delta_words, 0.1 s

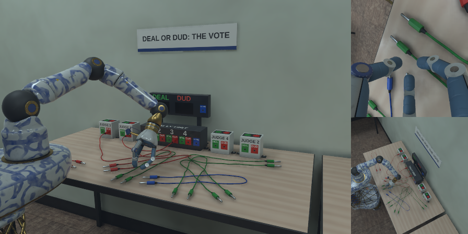R -163 439 1114, -35 78 -52, 42 63 65, 26, tips 0 -21 146, 18 11 146, -18 10 146. Base. Camera 489, 0 21 98, 100 2 0

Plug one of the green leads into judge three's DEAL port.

R left 14 down 14 near 19 tipaway 0 open 1i500500500m499501500 B500500500
